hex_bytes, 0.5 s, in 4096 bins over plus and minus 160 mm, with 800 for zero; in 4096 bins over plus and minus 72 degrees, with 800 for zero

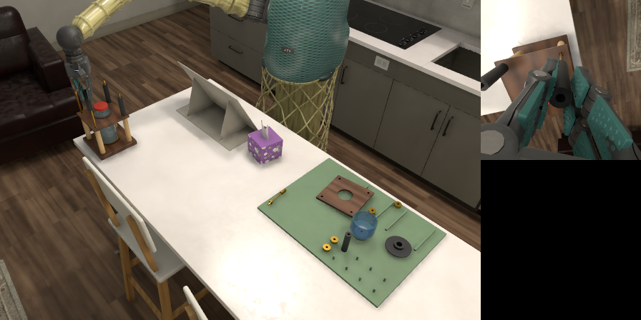R -600 915 1384, 1 100 0, -98 1 -19, 17. Base. Camera 1250, 0 67 74, 100 -1 0

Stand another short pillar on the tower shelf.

7F8804AFE800800800FFF800800800
